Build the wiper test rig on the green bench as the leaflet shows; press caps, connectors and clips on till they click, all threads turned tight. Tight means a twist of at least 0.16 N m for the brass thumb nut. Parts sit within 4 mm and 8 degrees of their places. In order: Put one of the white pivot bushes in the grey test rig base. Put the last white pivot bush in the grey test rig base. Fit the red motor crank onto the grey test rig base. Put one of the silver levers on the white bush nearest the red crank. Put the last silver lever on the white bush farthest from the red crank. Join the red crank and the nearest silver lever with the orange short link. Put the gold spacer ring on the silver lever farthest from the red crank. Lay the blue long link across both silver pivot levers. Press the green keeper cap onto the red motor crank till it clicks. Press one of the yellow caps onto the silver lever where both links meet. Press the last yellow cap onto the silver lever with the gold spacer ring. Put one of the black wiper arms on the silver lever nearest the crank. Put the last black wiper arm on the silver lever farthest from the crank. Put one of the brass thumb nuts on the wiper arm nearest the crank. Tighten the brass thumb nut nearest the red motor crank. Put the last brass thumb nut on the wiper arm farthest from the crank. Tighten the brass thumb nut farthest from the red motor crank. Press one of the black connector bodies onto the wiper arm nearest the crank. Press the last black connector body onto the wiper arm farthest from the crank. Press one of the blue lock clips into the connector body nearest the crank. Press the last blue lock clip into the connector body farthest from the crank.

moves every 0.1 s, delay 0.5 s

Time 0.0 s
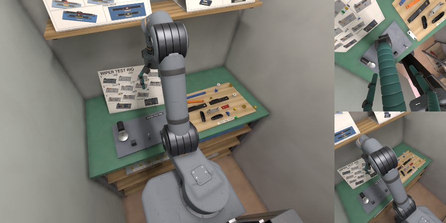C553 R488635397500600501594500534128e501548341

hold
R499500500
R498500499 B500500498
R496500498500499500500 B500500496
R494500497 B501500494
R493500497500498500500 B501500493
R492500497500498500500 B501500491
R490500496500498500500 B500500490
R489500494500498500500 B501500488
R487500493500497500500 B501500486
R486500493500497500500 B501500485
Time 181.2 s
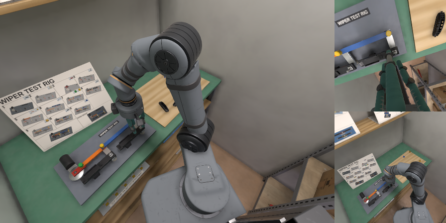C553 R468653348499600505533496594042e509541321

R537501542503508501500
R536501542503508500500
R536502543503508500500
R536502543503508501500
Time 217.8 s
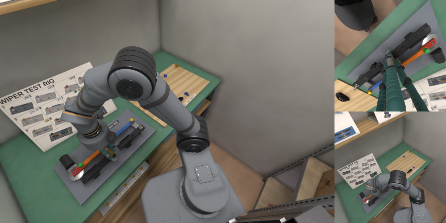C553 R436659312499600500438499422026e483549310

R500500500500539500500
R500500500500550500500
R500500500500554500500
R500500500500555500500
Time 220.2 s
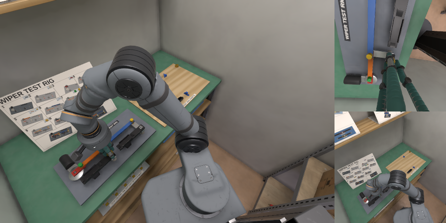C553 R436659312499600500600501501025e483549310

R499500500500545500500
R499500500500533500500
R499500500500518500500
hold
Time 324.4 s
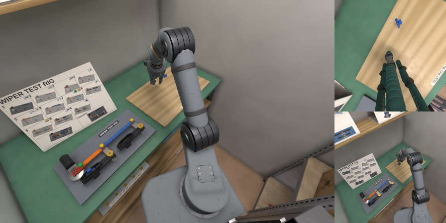C553 R487657437491591541583484553037e511562360

R507511520
R502511508502499500500
R498507502
hold
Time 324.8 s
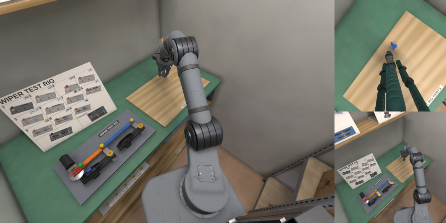C553 R496658456490588546577478559037e516572369

hold
hold
hold
hold
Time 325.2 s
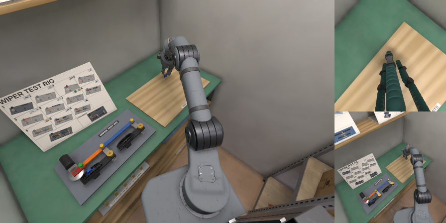C553 R500663466489587549574475562037e518582375

hold
R499505502
R498511505500501500500
R497516507
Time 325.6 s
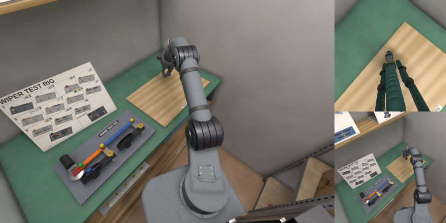C553 R500664466489586549575475562037e518581374

R496517508
R497514508
R498510506
R500505503
R500502501501500501500
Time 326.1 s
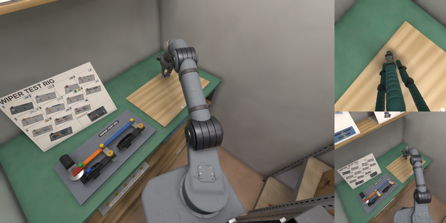C553 R499668468489587549575475561037e517586376

hold
hold
hold
R501500500500500500463
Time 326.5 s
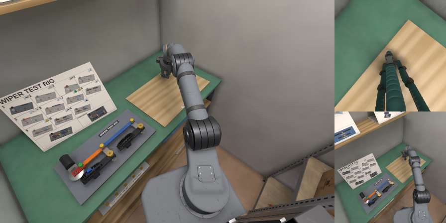C553 R498672470489587549575475561037e516592378

hold
hold
hold
hold
hold
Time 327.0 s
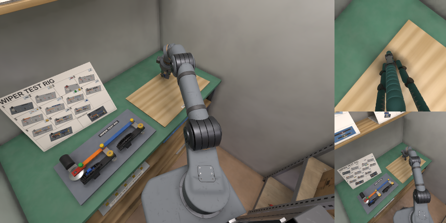C553 R498672470488586550575475561037e516591378

hold
hold
hold
hold
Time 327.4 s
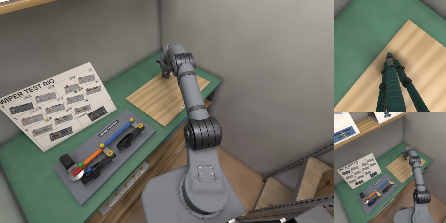C553 R498672470488586550575475561025e516591378

R499492499
R498484496500502500500
R495482484499508499500
R491486471498514499500
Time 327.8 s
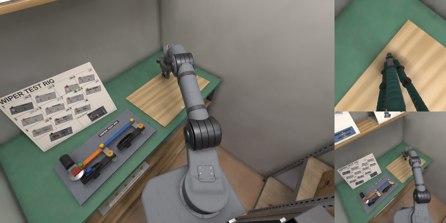C553 R498672470488586550575475561025e516591378

R486493458498519499500
R484499450499521499500
R483502450500521499500e468472474
R485504455500519499500e471482478
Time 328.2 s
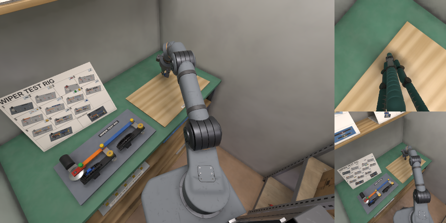C553 R498668469490586550577475559025e516588377

R491509468500514499500
R495514480500509499500
R497516489499505500500
R498514495
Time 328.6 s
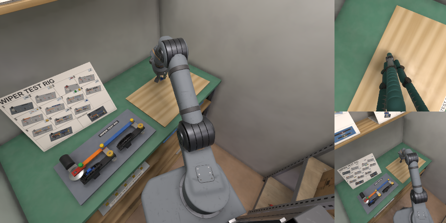C553 R492666450503586550590476536025e506572367

R499508498
R499503500500500500511
hold
hold
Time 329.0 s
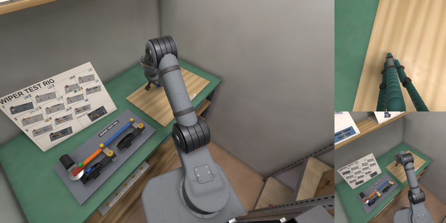C553 R488671438513586549595475518025e496568361

hold
hold
hold
R501492500
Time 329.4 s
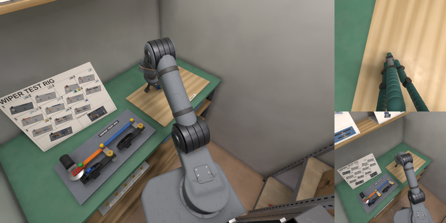C553 R487673437513586548595475518032e495569362

R502485500500501501500
R504485499500507508500
R505488498500514517492
R505492498498522526500
R504494498496527532500
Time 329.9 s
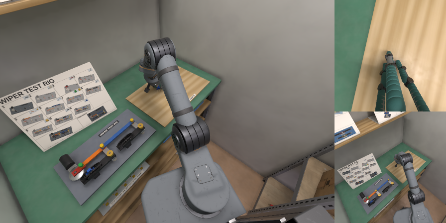C553 R488671437513586549595475518036e495568361

R505495499495529533500e545497502
R505496498493528532500e548503502
R506497497490528533500
R506497497488530535500
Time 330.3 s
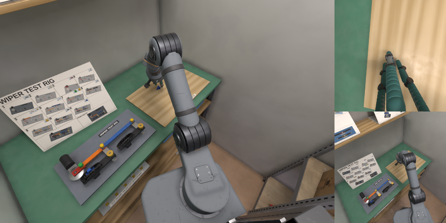C553 R489666437505588547600492504033e500564360

R507497497485531536500
R508497497482530536500
R508497497479529536500
R508498498476528536500
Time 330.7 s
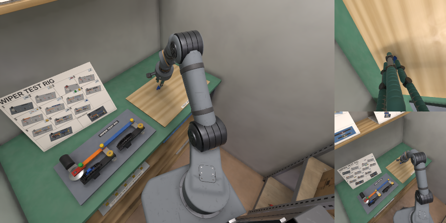C553 R491664436482589543585536461028e516562360

R509498498474527535500
R510497498472526533500
R510497497470524532500
R509498497468522531500
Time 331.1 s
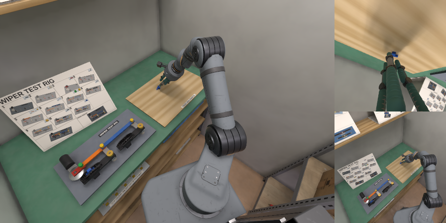C553 R495663434453580536524551418028e538568362

R508500497467519529500
R507503498469515525500
R506506498478510518500
R504510498490504508500
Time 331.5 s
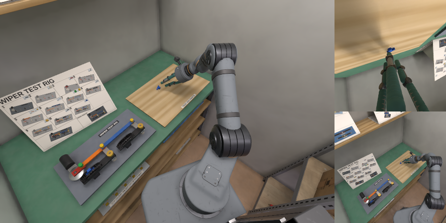C553 R499662434431566530476518405028e548574366

R502510499
hold
R500501500501500500500
hold
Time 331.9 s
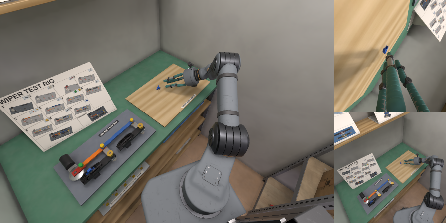C553 R502663432415547524456461419028e558586372

hold
hold
hold
hold
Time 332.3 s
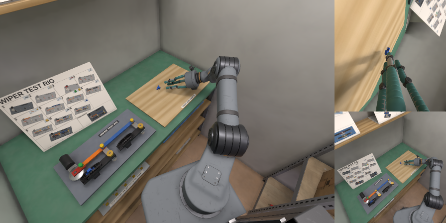C553 R503666432414545523456455422028e560592373

R492504502500501500500
R483509504500502500500e490506501
R474513506500503499500
R473515507500503499500
R476513506500502500500
R484509505
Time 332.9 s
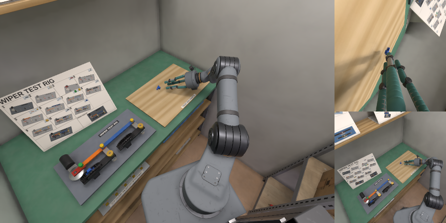C553 R502666433414544524455456422028e559592374

R493504502
R497501500500500500472
hold
hold
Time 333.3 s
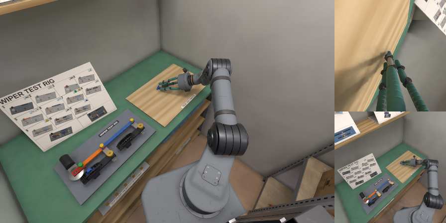C553 R492672435415545526453456424028e553595375

hold
hold
hold
hold
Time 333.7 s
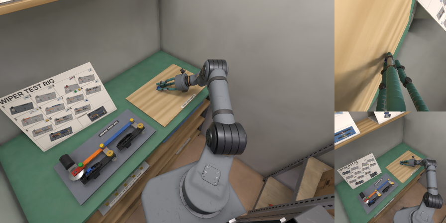C553 R489673436415545527452456424023e550597376

hold
hold
hold
R500493499
